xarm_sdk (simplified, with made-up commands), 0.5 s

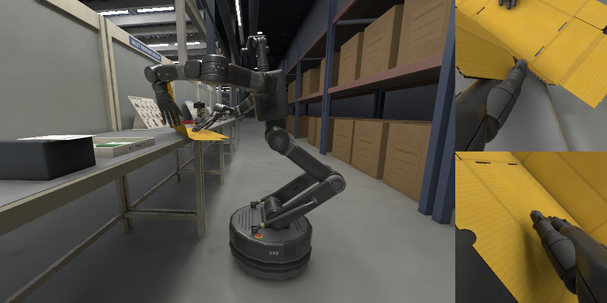R 411 -87 793, 12 14 -98, 60 78 18, 28, tips 56 104 74, 24 142 99, 11 153 101, -18 144 98, -40 123 85. L 486 314 903, -25 30 -92, -11 93 34, 20, tips 50 -107 72, 25 -130 109, 5 -153 102, -18 -145 97, -40 -123 85. Base. Camera 137 1257 938, 10 -98 -18, -99 -10 -2
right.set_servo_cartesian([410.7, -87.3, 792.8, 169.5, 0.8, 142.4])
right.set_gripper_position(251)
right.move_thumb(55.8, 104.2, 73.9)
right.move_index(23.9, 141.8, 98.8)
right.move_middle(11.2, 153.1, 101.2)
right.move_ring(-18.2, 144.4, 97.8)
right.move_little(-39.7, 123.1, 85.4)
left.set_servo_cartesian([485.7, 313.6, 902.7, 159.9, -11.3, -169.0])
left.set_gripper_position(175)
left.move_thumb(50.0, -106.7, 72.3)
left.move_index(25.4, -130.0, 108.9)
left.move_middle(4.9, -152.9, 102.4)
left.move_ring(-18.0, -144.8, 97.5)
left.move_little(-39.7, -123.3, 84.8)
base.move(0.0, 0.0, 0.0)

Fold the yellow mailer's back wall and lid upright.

right.set_servo_cartesian([408.0, -95.7, 797.6, 180.0, 0.0, 140.9])
right.set_gripper_position(114)
right.move_thumb(56.0, 104.4, 74.2)
right.move_index(25.8, 141.8, 98.8)
right.move_middle(-3.5, 136.4, 116.4)
right.move_ring(-20.4, 142.3, 100.1)
right.move_little(-40.6, 124.3, 84.1)
left.set_servo_cartesian([448.6, 324.3, 860.0, 175.7, -0.1, -166.6])
left.set_gripper_position(234)
left.move_thumb(55.0, -104.4, 74.7)
left.move_index(26.1, -138.6, 101.6)
left.move_ring(-18.0, -144.9, 97.4)
left.move_little(-39.8, -123.3, 84.7)
base.move(-0.1, -0.2, 0.0)
